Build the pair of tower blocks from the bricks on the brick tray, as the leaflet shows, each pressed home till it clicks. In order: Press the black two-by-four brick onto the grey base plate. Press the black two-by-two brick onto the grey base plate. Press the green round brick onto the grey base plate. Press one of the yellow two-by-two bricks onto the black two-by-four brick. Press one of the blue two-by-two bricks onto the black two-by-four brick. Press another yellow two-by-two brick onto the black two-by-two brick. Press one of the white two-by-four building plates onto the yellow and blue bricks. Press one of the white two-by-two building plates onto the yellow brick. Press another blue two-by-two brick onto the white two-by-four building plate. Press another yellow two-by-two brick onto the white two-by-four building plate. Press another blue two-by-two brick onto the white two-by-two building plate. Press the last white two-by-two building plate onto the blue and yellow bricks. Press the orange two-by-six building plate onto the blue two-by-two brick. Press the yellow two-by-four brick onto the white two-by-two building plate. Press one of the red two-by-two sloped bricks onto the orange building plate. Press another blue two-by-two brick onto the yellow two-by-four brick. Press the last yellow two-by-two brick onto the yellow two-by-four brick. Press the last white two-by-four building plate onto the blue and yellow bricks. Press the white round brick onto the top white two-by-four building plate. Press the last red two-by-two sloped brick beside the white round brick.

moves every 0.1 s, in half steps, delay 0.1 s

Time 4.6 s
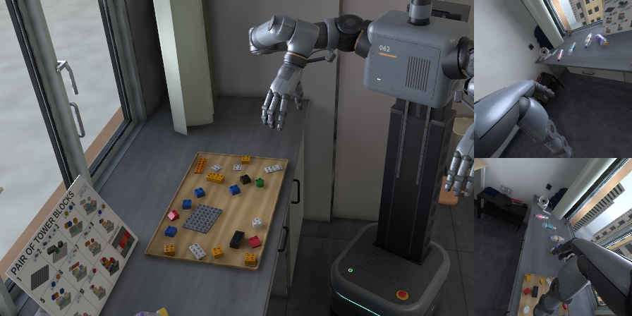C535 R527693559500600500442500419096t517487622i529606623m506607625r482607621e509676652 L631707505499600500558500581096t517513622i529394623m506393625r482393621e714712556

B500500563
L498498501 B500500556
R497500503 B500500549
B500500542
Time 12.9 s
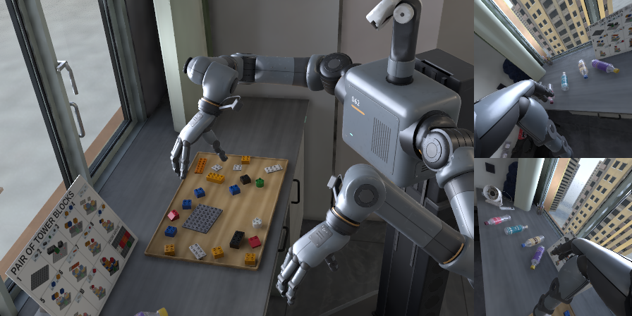C535 R465703519518596479410507457096t517487622i529606623m506607625r482607621e492686623 L521707431499600501591500541096t517513622i529394623m506393625r482393621e616712433

R546546441453510455500e511556505
R547542442449514448500e517564510
R546532443446518440500e521572509
R540522450443524433500e528576512
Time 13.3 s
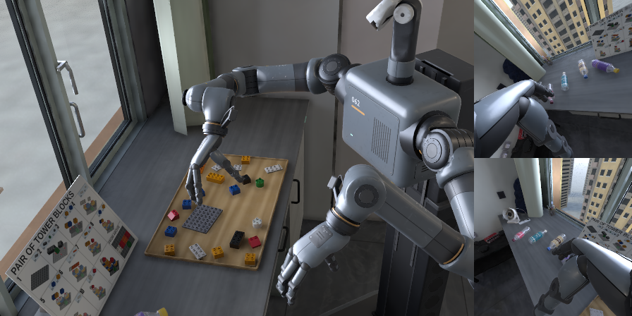C535 R475711505545572447412525459096t517487622i529606623m506607625r482607621e495699624 L521706431499600501591500541096t517513622i529394623m506393625r482393621e616712433

R531516456441532424500e536580516
R513508469441538417500e544580518
R491508484439544411500e553582519
R468512503438552405500e564582521
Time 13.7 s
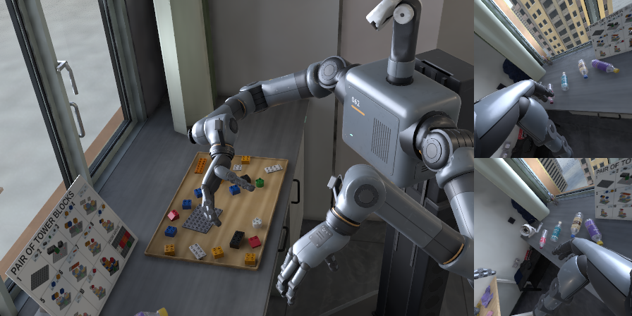C535 R480712496551511415426556463096t517487622i529606623m506607625r482607621e504716628 L521706431499600501591500541096t517513622i529394623m506393625r482393621e616712433

R447518525439556399500e571580521
R426526545435562394500e577574519
R410532563433566391500
R403532578428568391500
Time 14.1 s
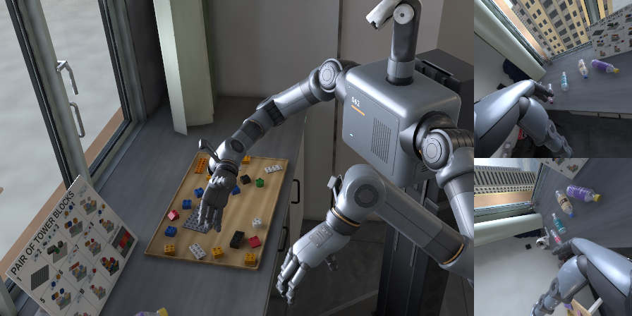C535 R465714502495449414462580454096t517487622i529606623m506607625r482607621e520732631 L521706431499600501591500541096t517513622i529394623m506393625r482393621e616712433

R403528588420568393500
R410526591412566396500e559554469
R421528590405564396500e545546456
R439530580398562401500e532540445
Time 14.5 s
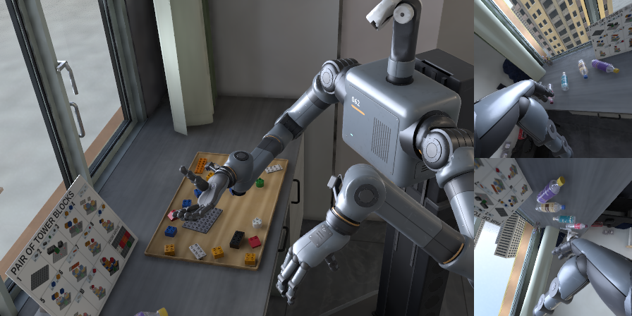C535 R443720524419449473490559420096t517487622i529606623m506607625r482607621e532743626 L521706431499600501591500541096t517513622i529394623m506393625r482393621e616712433

R461538562396558405500e524536434
R483546542398554408500e520530427
R505554524401554408500e516524422
R527556503406552412500e515518424
